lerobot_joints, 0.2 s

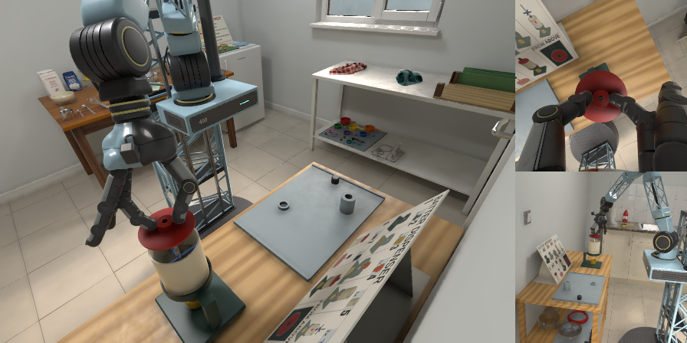R joints 28 19 -16 115 20 30 64, 555 -418 1080, 28 -16 -95, -54 -84 -2, 27, tips 0 -26 176, 30 109 170, 0 24 178, -30 104 171. Torso joints 527. Camera 935 -530 1418, -59 55 -59, 72 69 -7
{"j1.pos": 28.0, "j2.pos": 18.7, "j3.pos": -16.4, "j4.pos": 115.4, "j5.pos": 19.6, "j6.pos": 29.5, "j7.pos": 64.2, "grip.pos": 18, "thumb_x.pos": 0.0, "thumb_y.pos": -26.4, "thumb_z.pos": 176.0, "index_x.pos": 30.3, "index_y.pos": 108.7, "index_z.pos": 169.8, "middle_x.pos": 0.0, "middle_y.pos": 23.9, "middle_z.pos": 178.0, "ring_x.pos": -30.3, "ring_y.pos": 104.1, "ring_z.pos": 171.2, "t1.pos": 526.5}

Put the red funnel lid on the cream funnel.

{"j1.pos": 28.7, "j2.pos": 19.8, "j3.pos": -15.6, "j4.pos": 116.0, "j5.pos": 20.9, "j6.pos": 27.8, "j7.pos": 63.0, "grip.pos": 8, "thumb_x.pos": 0.0, "thumb_y.pos": -21.4, "thumb_z.pos": 174.5, "index_x.pos": 30.3, "index_y.pos": 112.6, "index_z.pos": 166.7, "middle_x.pos": 0.0, "middle_y.pos": 18.0, "middle_z.pos": 176.3, "ring_x.pos": -30.3, "ring_y.pos": 104.2, "ring_z.pos": 171.1, "t1.pos": 526.5}
